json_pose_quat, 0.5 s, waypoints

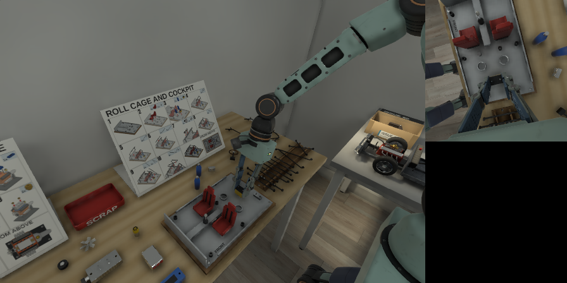R 448 13 57, 0 26 -97, 100 0 0, 29. Base. Camera 170 442 596, 57 -58 -59, -69 -72 4
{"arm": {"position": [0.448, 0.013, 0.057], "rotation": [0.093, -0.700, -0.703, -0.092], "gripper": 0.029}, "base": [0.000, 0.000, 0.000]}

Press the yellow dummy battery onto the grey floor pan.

{"arm": {"position": [0.449, 0.012, 0.050], "rotation": [0.093, -0.695, -0.707, -0.092], "gripper": 0.000}}
